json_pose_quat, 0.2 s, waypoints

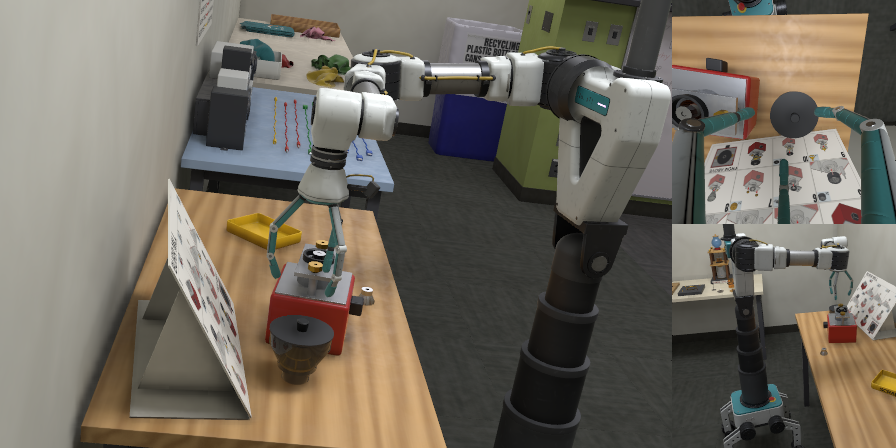R 572 82 191, 0 0 -100, 65 76 0, 104, tips 0 -57 200, 51 30 200, -51 29 200. Base. Camera 923 1397 772, -26 -91 -33, -96 23 14
{"arm": {"position": [0.572, 0.082, 0.191], "rotation": [0.001, 0.347, 0.938, 0.001], "gripper": 0.104, "thumb": [0.000, -0.057, 0.200], "index": [0.051, 0.030, 0.200], "middle": [-0.051, 0.029, 0.200]}, "base": [0.000, 0.000, 0.000]}

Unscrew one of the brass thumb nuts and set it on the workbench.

{"arm": {"position": [0.554, 0.026, 0.203], "rotation": [0.001, 0.633, 0.774, 0.001], "gripper": 0.084, "thumb": [0.000, -0.046, 0.200], "index": [0.041, 0.024, 0.200], "middle": [-0.041, 0.023, 0.200]}}
